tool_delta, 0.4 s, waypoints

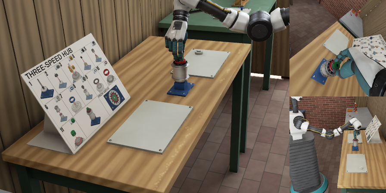R 107 586 1510, 0 100 0, -37 0 -93, 20, tips 14 29 124, 23 64 125, 6 65 125, -10 40 65, -21 39 59. Base. Camera 735, -3 45 89, 100 6 0

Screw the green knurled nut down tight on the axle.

R501501500500500588482t505533486i498483494m499484493r500500497l500500497 B500500500
